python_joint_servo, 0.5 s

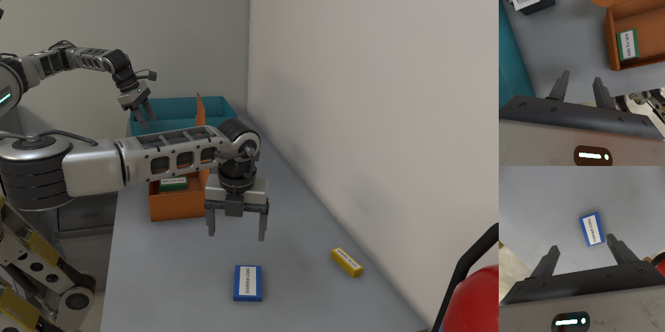R joints 91 42 -92 61 98 -85 -52, 571 -307 135, 4 13 -99, 94 -34 -1, 89. L joints 96 76 -91 129 76 -81 27, 407 290 177, 38 2 -92, -43 -88 -20, 45. Torso joints 388. Base. Camera 439 -877 562, 24 87 -43, 97 -25 3
right.servo_j([1.586, 0.735, -1.600, 1.057, 1.706, -1.482, -0.902])
right.gripper.move(0.089)
left.servo_j([1.680, 1.319, -1.581, 2.260, 1.320, -1.418, 0.467])
left.gripper.move(0.045)
torso.move(0.388)
base.move(0.000, 0.000, 0.000)

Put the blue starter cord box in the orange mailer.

right.servo_j([1.499, 0.652, -1.596, 0.821, 1.705, -1.416, -1.144])
left.servo_j([1.668, 1.321, -1.590, 2.262, 1.304, -1.404, 0.471])
torso.move(0.394)
